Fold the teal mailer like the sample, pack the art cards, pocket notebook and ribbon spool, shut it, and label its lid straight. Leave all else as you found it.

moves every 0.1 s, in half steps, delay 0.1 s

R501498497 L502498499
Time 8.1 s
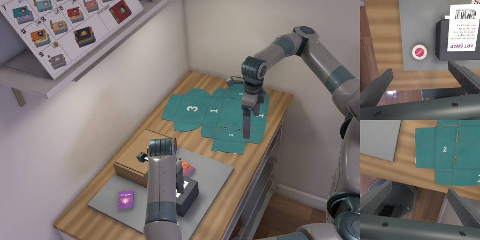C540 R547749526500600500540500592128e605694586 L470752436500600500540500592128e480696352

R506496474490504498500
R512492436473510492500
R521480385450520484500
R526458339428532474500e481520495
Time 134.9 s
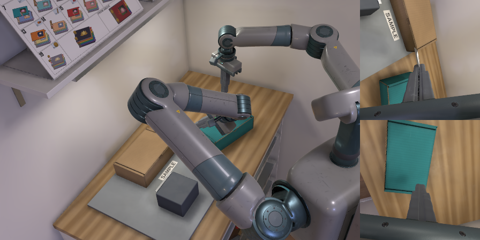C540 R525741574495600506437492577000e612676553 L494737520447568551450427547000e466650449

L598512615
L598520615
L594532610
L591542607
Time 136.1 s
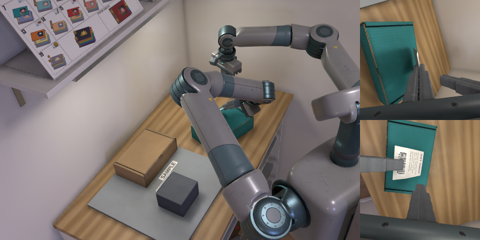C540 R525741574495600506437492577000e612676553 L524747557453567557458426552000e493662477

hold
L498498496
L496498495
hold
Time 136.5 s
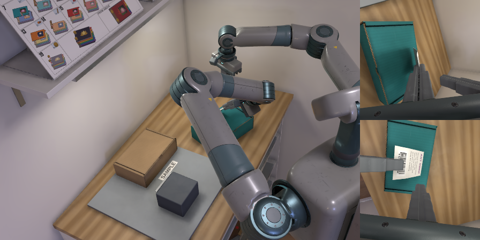C540 R525741574495600505437492577000e612676553 L524747557453567557458426552000e493662477

hold
hold
hold
R483526485 L506522493500498500500
R466556471 L511544489
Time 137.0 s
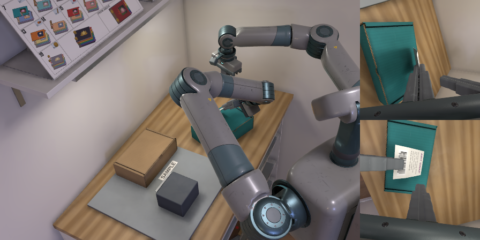C540 R525741574495600505437492577000e612676553 L523747557453567557458426552000e492662477

R451582462 L515566483
R451592460e449550497 L515572479
R462600471e458548498 L513568479
R475602478e470554502 L512562482
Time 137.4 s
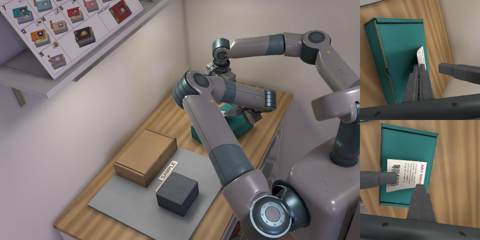C540 R518754569495600505437493577000e606682553 L525758554452567557457426552000e494667480

R488588488e482548503 L508542488
R497568493e489544505 L506526493
R498542496e490528502
R500522496e492518501 L502502495500500500510
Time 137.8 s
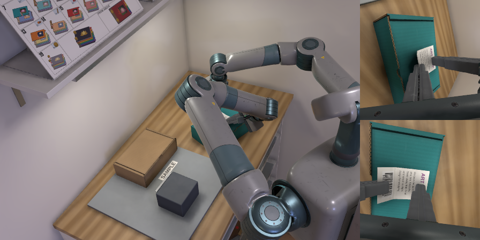C540 R516768567495600505437493577000e603689553 L527764553452567557457426551000e495672483

R501508497 L507492491
R499506498 L516482480
R501486497 L529456462
R507466491 L542432439
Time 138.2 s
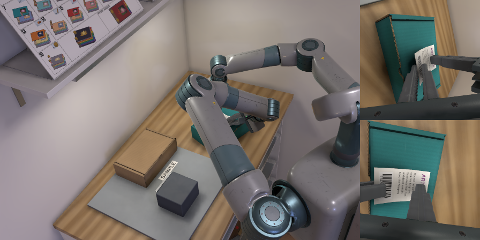C540 R516769567495600506437492577000e603690553 L528763551452567557457426551011e496672483

R525464468 L529420419
R542474445 L501420404498500501540
R539506449 L463430401
R524532468 L434440404
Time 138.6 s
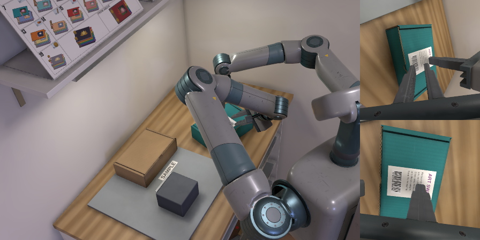C540 R520765562494600506437492577000e607687554 L532752539452567557458426552036e496663480

R509536485e502518504 L413452411500498500500
L408460419
R502488495 L431470440
R506464489 L461482464
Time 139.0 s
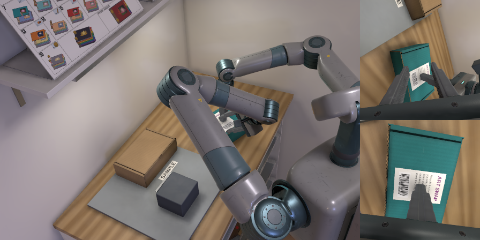C540 R522769560495600506437492577000e610689555 L519744526452567557457426552051e484654468

R525462468
R543476447
R541508453e528496505
R526532469
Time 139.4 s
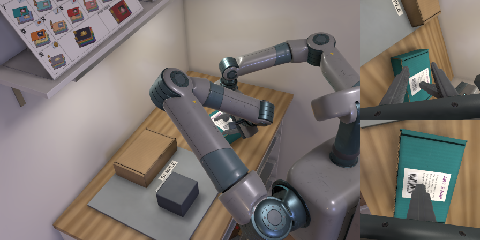C540 R526765555494600506437492577000e613686555 L516743523452567557457426552051e480652464

R511536485
R502518495
R502468499
R506418504
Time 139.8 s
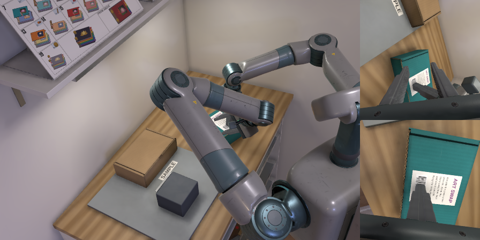C540 R528769553495600506437492577000e615687556 L516743523452567556457426552051e480653464

R523392523e526446494
R541390546500500500540
R557402569500500500540
R563416578499500498539
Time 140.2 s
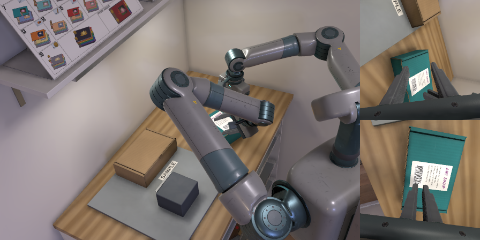C540 R531754557495600506437492577027e619680555 L516743523452567557457426551051e480652464

R549442560
hold
R511486511
hold
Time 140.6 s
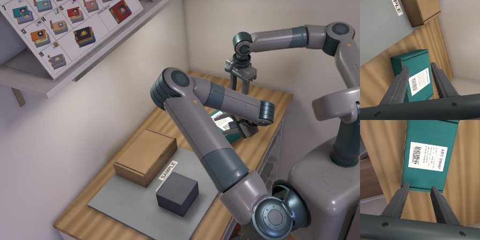C540 R539745567495600505437493577050e627677556 L516743523452567556457426552051e480653464

R502498499
hold
hold
hold
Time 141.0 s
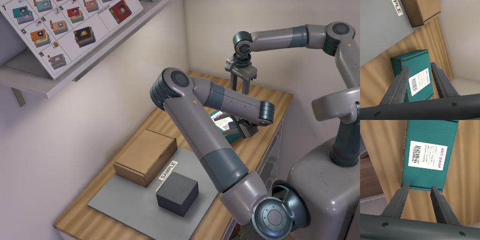C540 R539745567495600505437493577050e627677556 L516743523452567556457426552051e480652464

hold
hold
hold
hold
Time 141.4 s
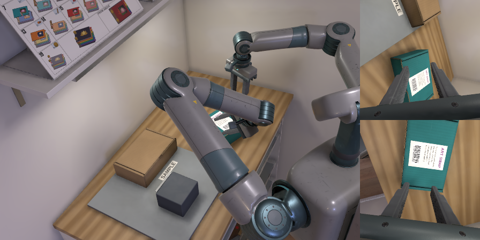C540 R539745567495600505437493577050e627677556 L516743523452567556457426552051e480652464

hold
hold
hold
hold
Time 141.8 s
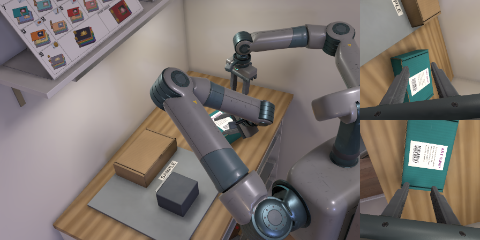C540 R539745567495600505437493577050e627677556 L516743523452567556457426552051e480652464

done
